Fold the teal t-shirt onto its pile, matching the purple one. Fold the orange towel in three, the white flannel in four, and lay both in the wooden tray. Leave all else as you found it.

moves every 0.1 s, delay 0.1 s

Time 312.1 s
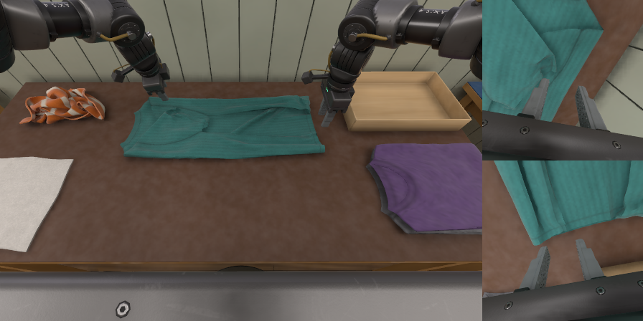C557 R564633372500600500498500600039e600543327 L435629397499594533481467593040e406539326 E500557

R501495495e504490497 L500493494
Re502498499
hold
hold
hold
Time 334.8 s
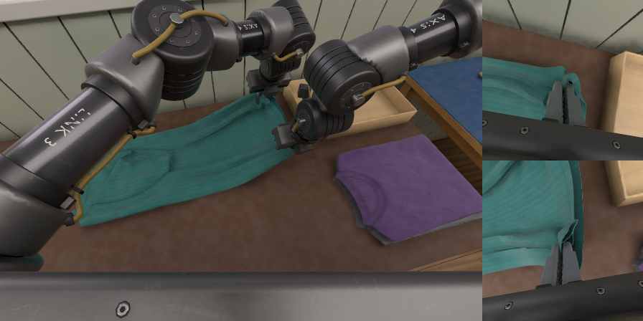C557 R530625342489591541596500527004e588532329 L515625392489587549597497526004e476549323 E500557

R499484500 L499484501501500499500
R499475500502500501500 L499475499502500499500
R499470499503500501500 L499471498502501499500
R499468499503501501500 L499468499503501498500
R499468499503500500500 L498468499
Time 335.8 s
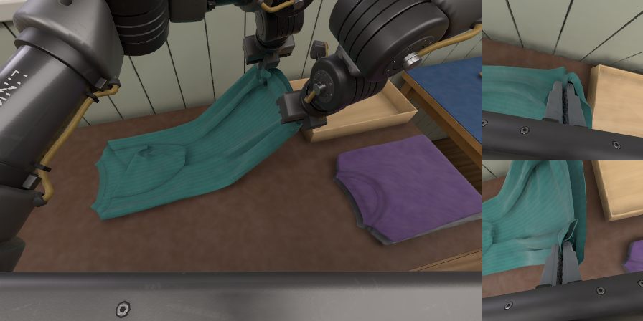C557 R528597341486586549596501526004e589507319 L513597392495583556597490523004e465529324 E500557

R491470497502499503500e502478486 L491469498504501497500e479475499
R490473498503499503500e500482488 L490473498503501497500e481473497
R491477497e498485490 L491477497503501498500e484478496
R492482498502500502500 L493482498502500498500
R494487499 L495487499501500499500
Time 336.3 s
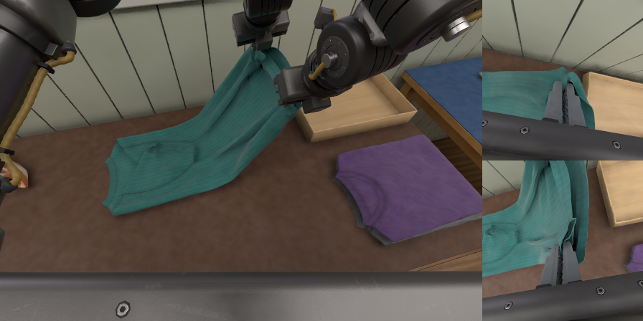C557 R524584340481583552596504528004e590498313 L509584390499579561597485521004e456518323 E500557

R497493500 L497494500501500499500
L499498500
hold
hold
hold
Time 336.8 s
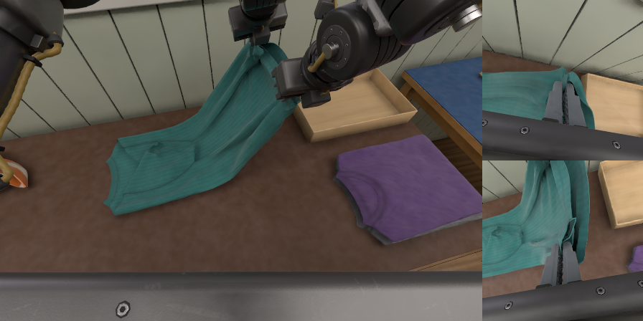C557 R523582340481583552596505528004e589497312 L508582390500579562596484521004e454517323 E500557

hold
R492500497 L493500498
R483501495499499501500 L484501496499500500500e483492500
R473501493498499502500 L474501494498500499500e474487499
R467502492497499502500 L468502492497501499500e467490500
R465503491497499501500 L466503491497501499500e464495501
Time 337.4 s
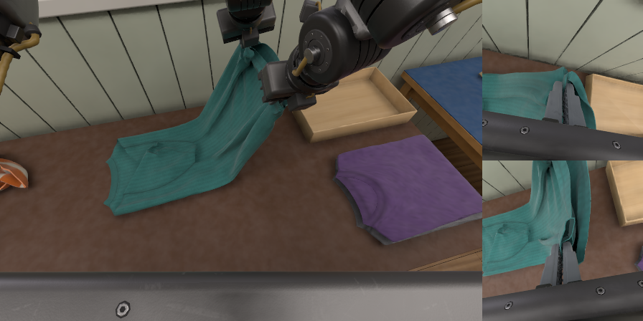C557 R513583337479584550596507528004e581496314 L499583388501580560596484521004e445514323 E500557

R466503491497499501500 L466504492497500499500
R467504491496499502500 L468504492497500499500
R468505492496499502500 L469505492497500499500
R469506492497499502500 L470506492497500499500
R469507492497499502500 L469507492497500499500
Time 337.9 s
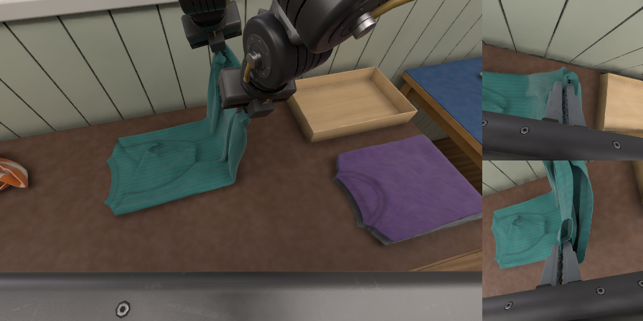C557 R497585333476586544595511529004e565498316 L483585384502583556596483521004e426514323 E500557

R469508492497499502500e473505502 L470508492497500499500
R470509492497499502500 L471510493497500499500
R472512492497500502500 L472512493497500500500
R473515493497500502500 L472515493497501500500
R473518493497499501500 L473518493497501499500
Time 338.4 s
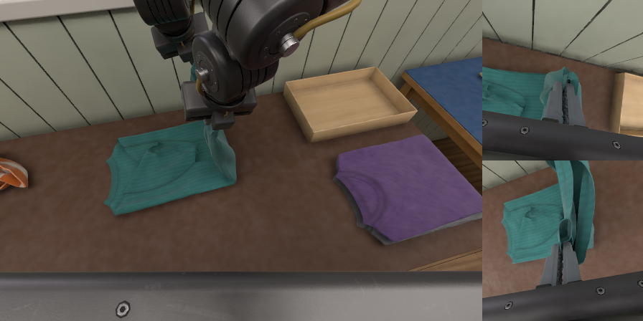C557 R482591329473588539594516529004e552502318 L468590380503585552596483521004e411517321 E500557

R472520493497499501500 L473520493497500499500e473509495
R473522493497499501500 L473522493498500499500
R475523493497499502500 L474523493498500499500
R478522494497499502500 L478522494498500499500
R481520495 L481520495498500499500
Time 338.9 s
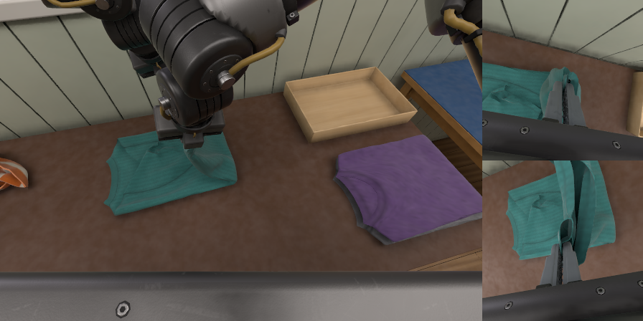C557 R469602325471590534594519530004e540512320 L455602376505587548596482522004e398524319 E500557

R486516496498500501500 L486516496
R491511497 L490511497499500500500
R495505498 L495505498
hold
hold
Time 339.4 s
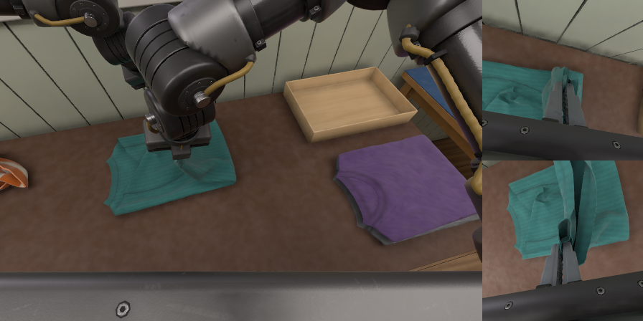C557 R464607324470590532593520529004e535516320 L450607375505588547596482522004e394527318 E500557

L501500500
hold
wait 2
R501500500
R502500501 L502499501 B500500501
B500500503
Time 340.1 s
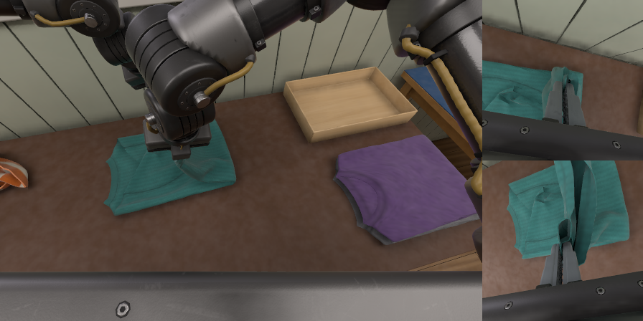C557 R464607324470590532593520529004e535516321 L450607375505588547596482522004e394527318 E500557

R502500500 L503500501500501500500 B500500505
R502500500 L503500500 B500500507
R503500501500501500500 L505500501 B500500508
R504499501500502500500 L507500502500501499500 B500500510
R506499502 L509500503500502500500 B500500512
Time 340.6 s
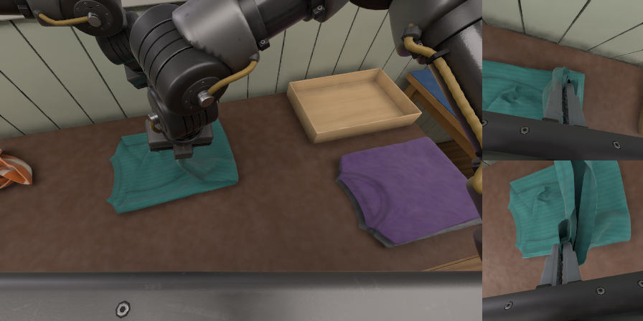C557 R465607325471590532594520529004e536516321 L452607376506588547596482521004e395528319 E500557

R507500502500502500500 L511500503500502500500 B500500513
R509500503500503500500e505496500 L513500503500502500500 B500500514
R510500503500503500500 L515500504500503500500 B500500516
R511499503500503500500 L517499504500503500500 B500500517
R512500503500503500500 L518499504500503499500 B500500518
